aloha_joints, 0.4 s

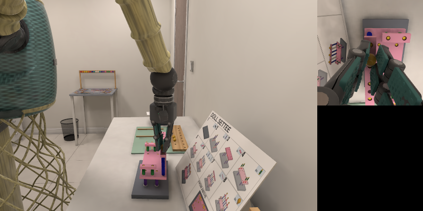R joints 134 45 7 118 -78 -36 -12, 595 -408 186, 0 0 -100, -84 54 0, 13. Torso joints 821. Base. Camera 412 -1042 493, 25 94 -25, 97 -25 0
[2.337, 0.779, 0.129, 2.064, -1.358, -0.633, -0.216, 0.12, 0.821, 0.000, 0.000, 0.000]

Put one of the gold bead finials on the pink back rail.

[2.307, 0.852, 0.196, 2.060, -1.425, -0.705, -1.061, 0.00, 0.821, 0.000, 0.000, 0.000]
